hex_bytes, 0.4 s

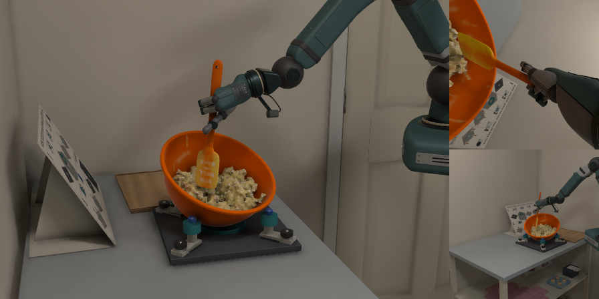R -73 302 1345, -87 33 36, -39 -2 -92, 0, tips 64 96 80, 23 47 57, 5 45 53. Base. Camera 606, 0 28 96, 100 0 0

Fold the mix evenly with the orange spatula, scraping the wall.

7F1682963946A21870FFF800800800800800800800800800800800800
